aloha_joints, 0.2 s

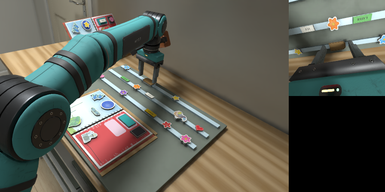R joints -16 32 59 0 88 18, 934 258 60, 0 0 -100, 2 100 0, 70. Camera 345 -199 492, 64 50 -59, 66 -74 9
[-0.288, 0.565, 1.029, -0.001, 1.544, 0.312, 0.64]

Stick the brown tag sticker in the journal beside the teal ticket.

[-0.285, 0.590, 0.996, -0.003, 1.547, 0.367, 0.64]
